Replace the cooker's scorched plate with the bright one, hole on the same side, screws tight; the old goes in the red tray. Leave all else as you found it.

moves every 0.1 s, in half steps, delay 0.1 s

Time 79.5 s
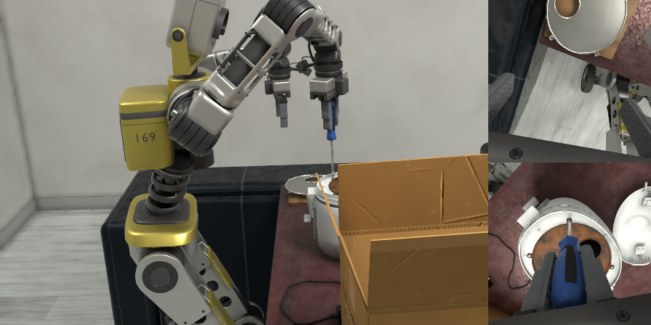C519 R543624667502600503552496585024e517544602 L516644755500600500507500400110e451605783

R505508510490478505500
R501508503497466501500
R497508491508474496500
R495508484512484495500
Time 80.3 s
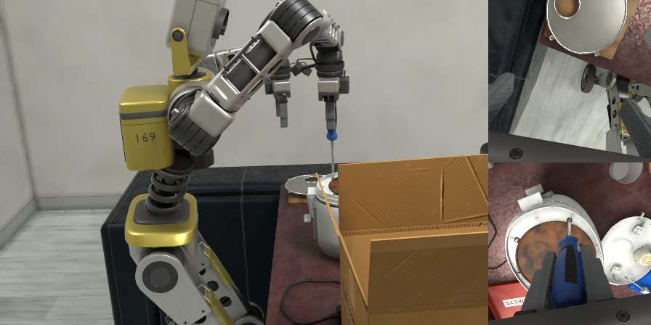C519 R543624667500600503517497598024e520548599 L516644755500600500507500400110e451605783

R501508511489478501500
R499508502498468499500
R499508489508474500500
R501508484513484500500
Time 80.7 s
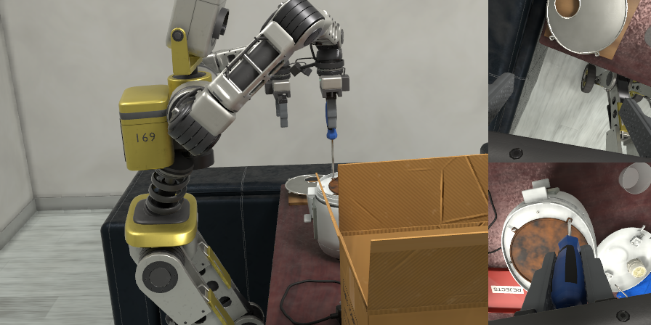C519 R543624668500600500500500600024e522549602 L516644755500600500507500400110e451605783

R502508488510472501500
R501508496502456501500
R500508506492464500500
R498508514486482498500
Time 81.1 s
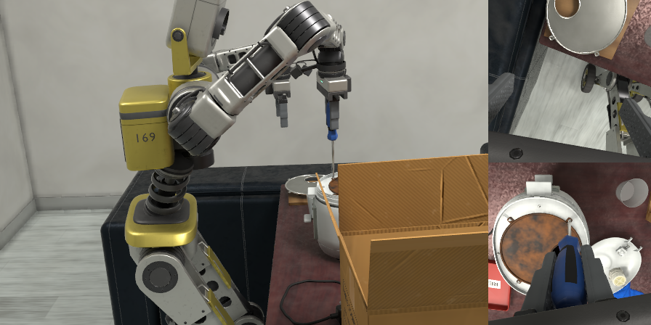C519 R543624667500600503480497598024e523551598 L516644755500600500507500400110e451605783

R496508511489478496500
R497508501496468499500
R501508490508474502500
R505508483513486504500
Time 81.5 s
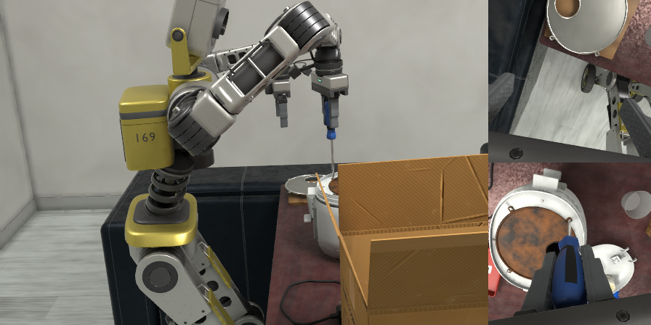C519 R543624669501600498465502594024e524552602 L516644755500600500507500400110e451605783

R506508487509484505500
R503508497501472503500
R496508507493450496500
R490508512488430492500
